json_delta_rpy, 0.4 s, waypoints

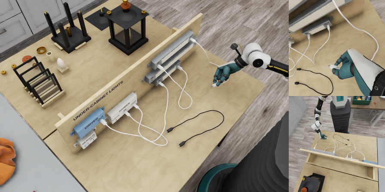R 433 -262 93, 9 84 -53, 65 -46 -60, 1, tips 16 36 124, 16 59 125, 7 45 62, -10 43 56, -22 42 51. Base. Camera 409 569 1058, 27 -50 -82, -89 -47 0

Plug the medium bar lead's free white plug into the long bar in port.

{"arm": {"position": {"x": 15.0, "y": 4.7, "z": 6.7}, "rotation": {"roll": 4.1, "pitch": 6.1, "yaw": -21.0}, "grip": 0.00, "thumb": {"thumb_x": 0.8, "thumb_y": 9.4, "thumb_z": -3.0}, "index": {"index_x": 1.0, "index_y": -9.2, "index_z": -3.0}, "middle": {"middle_x": 0.0, "middle_y": 0.0, "middle_z": -0.1}, "ring": {"ring_x": -0.5, "ring_y": -0.5, "ring_z": 0.4}, "little": {"little_x": 0.7, "little_y": -0.8, "little_z": 0.7}}}
